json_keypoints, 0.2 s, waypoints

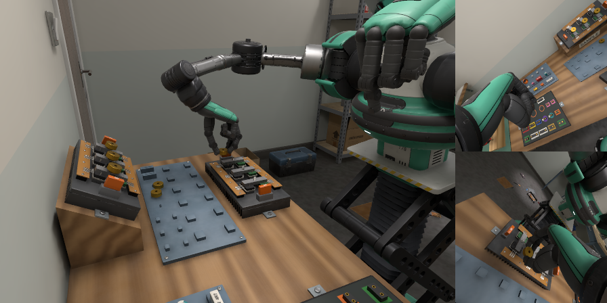R 464 -179 97, -1 13 -99, -100 -6 1, 18, tips 16 30 124, 23 64 125, 6 63 125, -10 44 56, -22 42 51. L 431 243 305, 0 0 -100, -100 1 0, 0, tips 21 -44 81, 17 -48 125, 6 -43 74, -10 -40 66, -22 -38 60. Base. Camera 736 500 387, -36 -85 -38, -92 39 0
{"right": {"points": [466.2, -195.1, 215.6, 483.4, -177.9, 96.5, 445.4, -180.1, 96.8], "thumb": [15.6, 30.1, 123.9], "index": [23.3, 63.8, 124.9], "middle": [6.2, 62.6, 124.5], "ring": [-9.9, 43.5, 55.6], "little": [-22.3, 42.0, 50.5]}, "left": {"points": [430.5, 242.8, 425.5, 420.8, 242.8, 305.5, 440.8, 242.5, 305.5], "thumb": [20.8, -43.7, 80.6], "index": [17.2, -47.9, 124.6], "middle": [6.1, -43.3, 74.1], "ring": [-9.9, -40.0, 66.5], "little": [-22.4, -38.4, 60.0]}, "base": [0.0, 0.0, 0.000]}

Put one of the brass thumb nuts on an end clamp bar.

{"right": {"points": [442.2, -208.8, 208.8, 445.2, -187.7, 90.2, 423.1, -194.9, 90.6], "thumb": [17.0, 45.2, 119.0], "index": [22.6, 55.5, 122.6], "middle": [5.9, 56.7, 121.8], "ring": [-9.9, 43.7, 55.5], "little": [-21.9, 42.1, 50.4]}, "left": {"points": [430.7, 242.8, 425.6, 421.1, 242.9, 305.6, 441.1, 242.6, 305.6], "thumb": [21.2, -43.8, 80.5], "index": [17.0, -48.0, 124.7], "middle": [6.1, -43.3, 74.0], "ring": [-9.9, -40.0, 66.4], "little": [-22.4, -38.4, 59.9]}}
